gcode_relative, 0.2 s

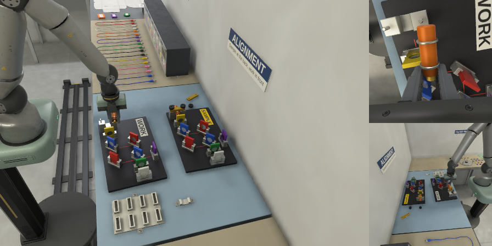R 383 -1 120, 0 -1 -100, 100 -5 0, 21. Base. Camera 400 -857 869, 24 70 -67, 96 -27 7

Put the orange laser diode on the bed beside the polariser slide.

G91 G1 X-22.4 Y24.7 Z-14.1 A0.0 B0.1 C4.5 S0.0
